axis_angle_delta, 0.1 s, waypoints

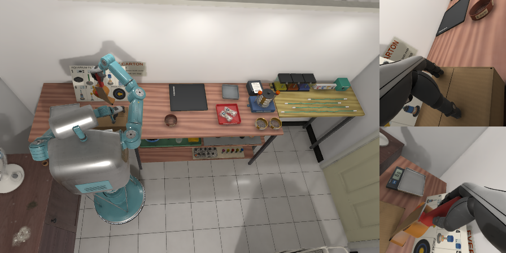R 572 -48 378, -3 -3 -100, 43 90 -4, 17, tips 16 30 124, 21 61 125, 4 63 124. L 426 -133 117, 8 6 -99, -69 73 -1, 91, tips 14 7 124, 20 -99 126, 4 -99 125. Base. Camera -605 -333 1734, 46 -17 -87, -19 -98 10

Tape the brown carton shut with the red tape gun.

right position: -2.6 9.9 0.1; rotation: 0.35 0.48 0.80 3.7; gripper: 0.2; thumb: 0.1 2.5 -0.9; index: -0.1 -1.4 -0.5; middle: 0.1 -1.0 -0.5
left position: -0.1 0.2 -0.7; rotation: 0.77 0.48 -0.42 0.9; gripper: 7.6; thumb: 0.1 -0.3 0.1; index: 0.0 0.2 0.0; middle: 0.0 0.1 0.1
base: 0.0 0.0 0.0
